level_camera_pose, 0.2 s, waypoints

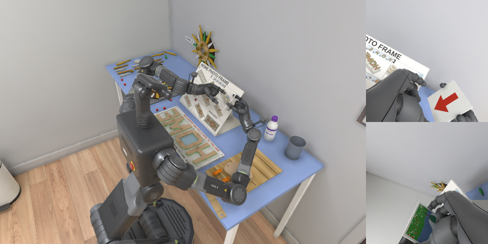R 260 759 1045, -79 -43 44, 49 0 87, 47, tips 15 5 124, 15 89 125, 6 45 63, -10 42 56, -22 42 51. L 201 761 1076, 79 43 -44, -49 0 -87, 59, tips 15 4 124, 15 -97 126, 6 -44 74, -10 -41 66, -21 -39 60. Base. Camera 1068, 0 66 75, 100 0 0
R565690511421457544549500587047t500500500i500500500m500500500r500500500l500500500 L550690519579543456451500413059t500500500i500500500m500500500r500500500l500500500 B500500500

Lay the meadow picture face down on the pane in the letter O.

R565690511421457544549500587032t501513500i501488500l501499501 L555693517578543455450500413059l500500499
